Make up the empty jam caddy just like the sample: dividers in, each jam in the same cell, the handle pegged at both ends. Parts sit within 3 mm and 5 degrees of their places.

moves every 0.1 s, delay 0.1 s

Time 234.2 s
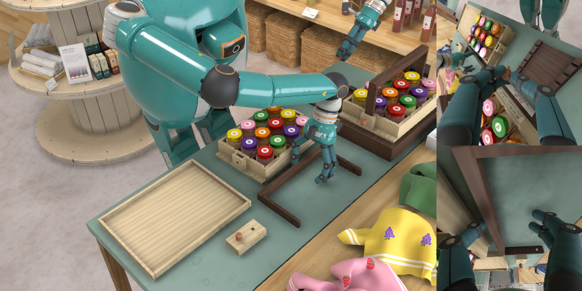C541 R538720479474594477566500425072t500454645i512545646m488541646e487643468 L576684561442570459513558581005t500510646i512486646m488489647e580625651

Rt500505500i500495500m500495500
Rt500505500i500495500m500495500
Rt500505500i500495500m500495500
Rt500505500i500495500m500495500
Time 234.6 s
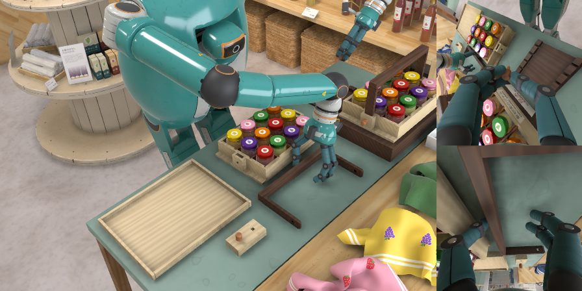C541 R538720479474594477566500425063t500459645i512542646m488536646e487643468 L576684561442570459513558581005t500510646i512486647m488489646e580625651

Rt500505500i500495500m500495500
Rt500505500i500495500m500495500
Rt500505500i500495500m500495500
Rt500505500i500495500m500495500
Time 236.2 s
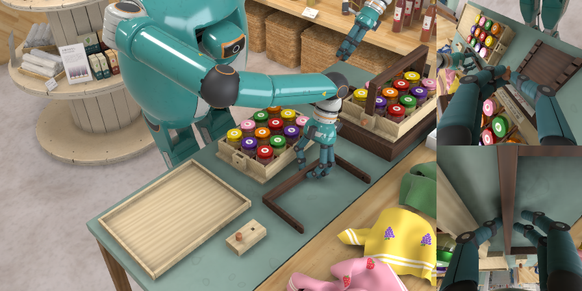C541 R538720479474594477566500425022t500481646i512527646m488513646e487643468 L576684561442570459513558581005t500510646i512486647m488489646e580625651

Rt500501500m500499500
Ri500495500
Rm500500499
Ri500495500
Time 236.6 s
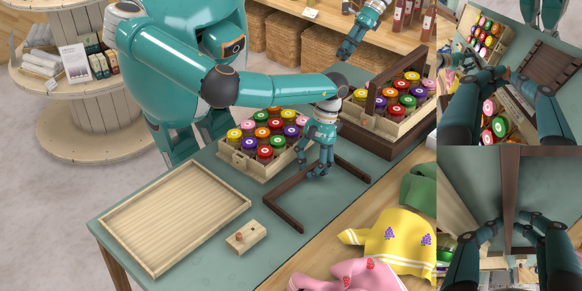C541 R538720479474594477566500425018t500482646i512523646m488513647e487643468 L576684561442570459513558581005t500510646i512486647m488489646e580625651

hold
Ri500495500
hold
Ri500495500
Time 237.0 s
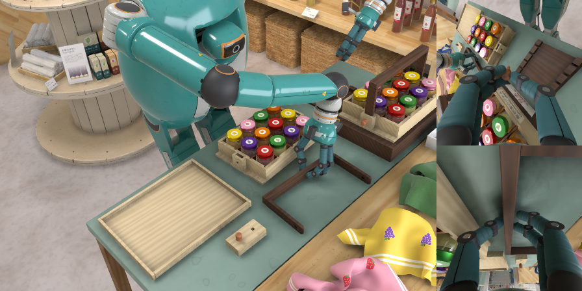C541 R538720479474594477566500425017t500482646i512519646m488513647e487643468 L576684561442570459513558581005t500510646i512486647m488489646e580625651

Ri500495500
hold
Ri500495500
Ri500495500
hold
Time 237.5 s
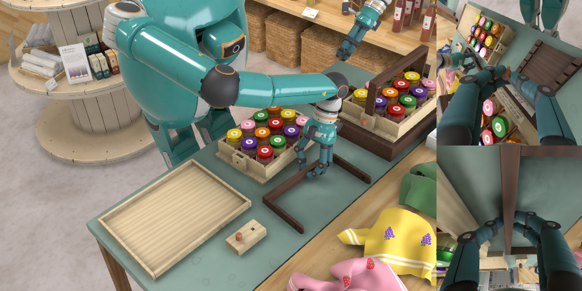C541 R538720479474594477566500425014t500482646i512514647m488513647e487643468 L576684561442570459513558581005t500510646i512486647m488489646e580625651

Rt500507498i500497499m500496499
Rt500517492i500489495m500488495
Rt500526487i500482492m500482492
Rt500527485i500480490m500480490
Ri500480491
Rt500525487
Rm500480491
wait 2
R500492500 L503500500501497503500
R500483500 L505499500501493507500
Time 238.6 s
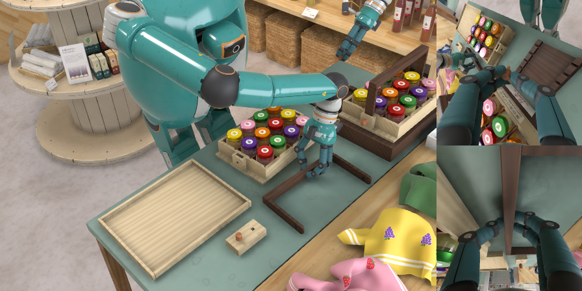C541 R538720479474594477566501425010t500486645i512513646m488512646e487643468 L576684561442570459512558581005t500510646i512486647m488489646e580625651

R500473500t500520490i500484493m500484493 L508499500502490512500
R500468500t500517492i500486494m500486494 L511499500503487515500
R500462500t500520491i500484493m500483493 L513499500503483519500
R500457500t500523489i500482492m500481492 L514499500504481521500
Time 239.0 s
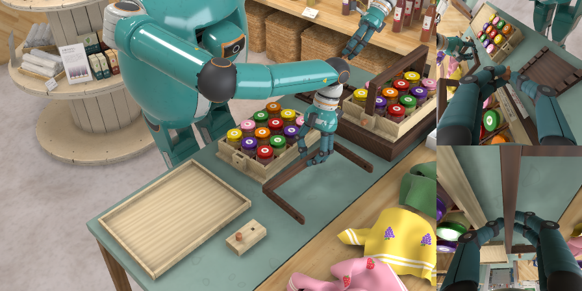C541 R538708479474594477566500425010t500485645i512513646m488512646e486638466 L580683560437560450487555583005t500510646i512486647m488489646e580627651

R500451500t500525487i500480491m500479490e498471497 L515499500504481521500
R500447500e499462500 L515499500504481521500
R501445500500499500500e498456503 L514499500504480522500
R500444501e498453506 L514498500504480522500
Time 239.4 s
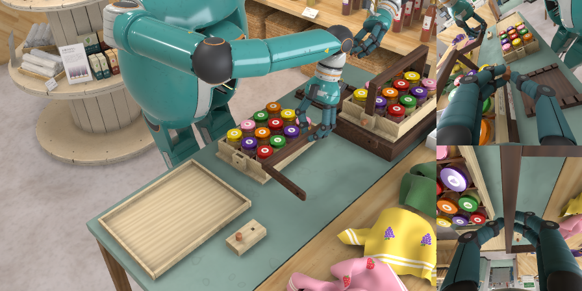C541 R538686479474594477566500425010t500486645i512513646m488512646e485625465 L587682560437542435448540576005t500510646i512486647m488489646e580629652

R500445500500499501500e497452509 L514498500504481522500
R500447500501496501500e496457510 L514499500503481521500
R501456500501486501500e493464509 L512499500503483518500
R501468501502475501500e491471506 L509498500503486515500
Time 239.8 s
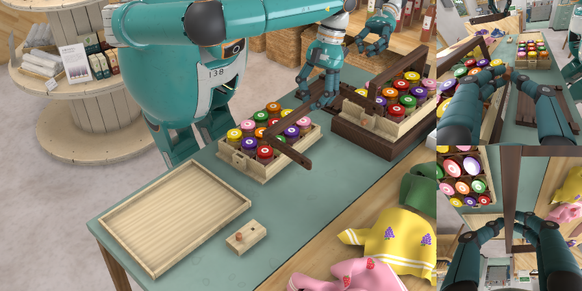C541 R538663479475594476571501430010t500486645i512513646m488512646e483605468 L593681560447526419419515557005t500510646i512486647m488489646e578630654

R501480501502470501500e490482501 L507499500502490512500
R501488500502469501500e490491496 L505500500501493508500
R501492500502469501500 L503500500501496504500
R501495500502469502500
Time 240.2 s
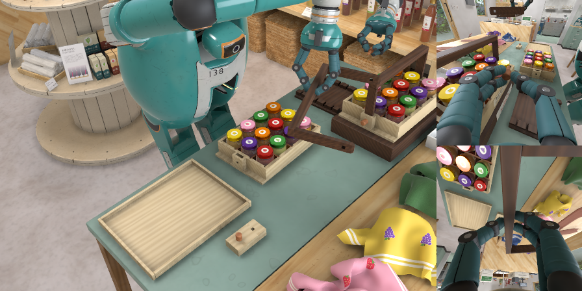C541 R539655479486595471594504467010t500486645i512513646m488512646e479596468 L596681560455521413411500546005t500510646i512486647m488489646e577629656

R501495501502470501500
R501497501502470501500
R501498500502469501500
R501499500502469501500e486501490
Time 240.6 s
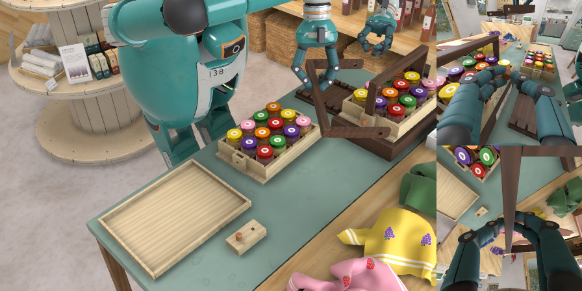C541 R540653479499595470599505513010t500486645i512513646m488512646e474596464 L596681560456521413411500545005t500510646i512486647m488489646e577629656

R501500500502469501500
R501499500501469501500
R501500500500469501500
R501500500499470501500
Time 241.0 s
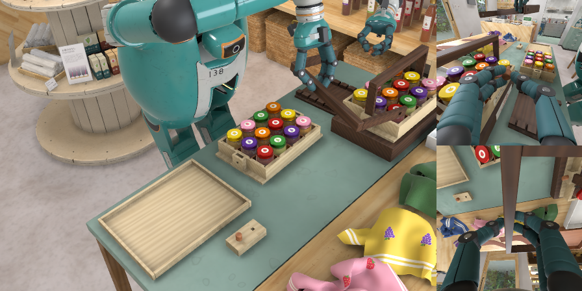C541 R540653479511596475582506557010t500486645i512513646m488512646e469598460 L596681560455521413411500546005t500510646i512486647m488489646e577629656

R501500500498470502500
R501500500497469501500
R501500500495469501500
R501500500493470501500
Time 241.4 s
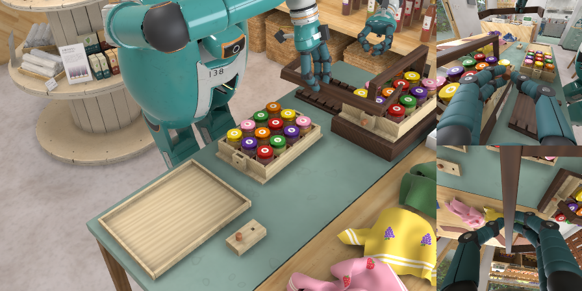C541 R541653479520596478548510587010t500486645i512513646m488512646e465600456 L596681560455521413411500546005t500510646i512486647m488489646e577629656

R502500501490471500500
R501500501488472499500
R501500501486473498500
R501500502484474497500
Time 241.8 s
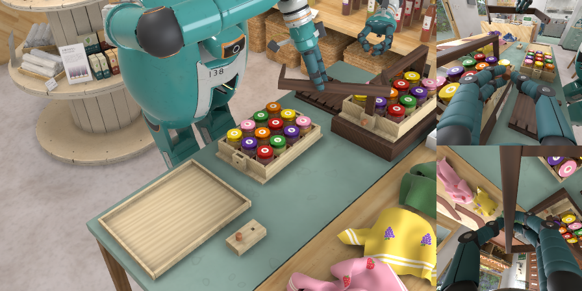C541 R542653480531592474508524597010t500486645i512513646m488512646e462601454 L596681560455521413411500546005t500510646i512486647m488489646e577629656

R500501502481477496500
R500501502479479494500
R501501502477481492500
R500502501476483491500
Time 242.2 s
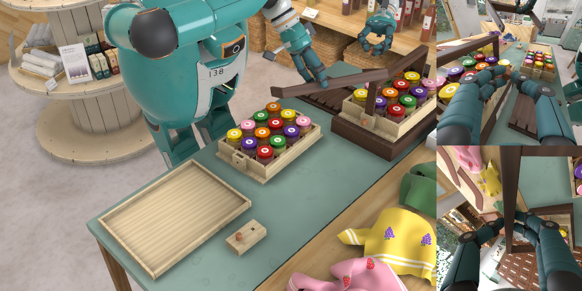C541 R543653480549579463479552583010t500486645i512513646m488512646e459601453 L596681560455521413411500546005t500510646i512486647m488489646e577629656

R500502501476485490500
R500503501475486489500
R501504501475487488500
R501505501475487487500
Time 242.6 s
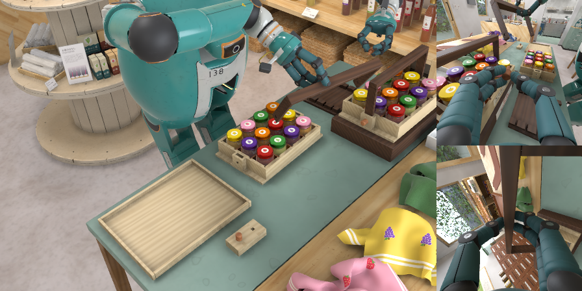C541 R543654480569553451474581552010t500486645i512513646m488512646e458603452 L596681560455521413411500546005t500510646i512486647m488489646e577629656

R501506500475487487500t500524488m500478489e504515497
R500508500475487488500
R500511501477488489500
R500514501481490491500
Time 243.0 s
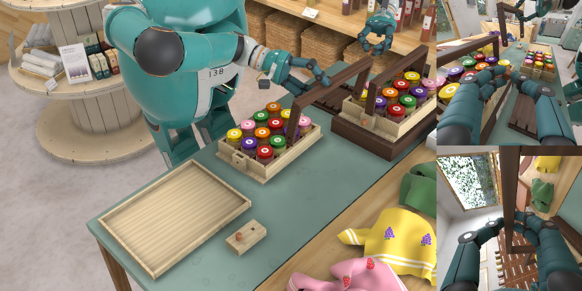C541 R544656480586521453485598515010t500485645i512513646m488512646e460609451 L596681560455521413411500546005t500510646i512486647m488489646e577629656

R501515500487493493500
R501515500493496496500
R500509501497498498500
hold
